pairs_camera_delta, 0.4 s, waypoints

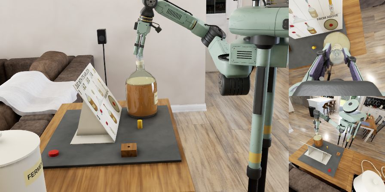R -25 -224 1632, -21 91 36, 21 -31 93, 32. Base. Camera 633, -4 -95 -31

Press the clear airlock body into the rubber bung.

position x=+0 y=-3 z=-1 rotation rx=+0.0 ry=-0.5 rz=-0.1 grip=+20 | base forward=+0 left=+0 turn_left=+0.0
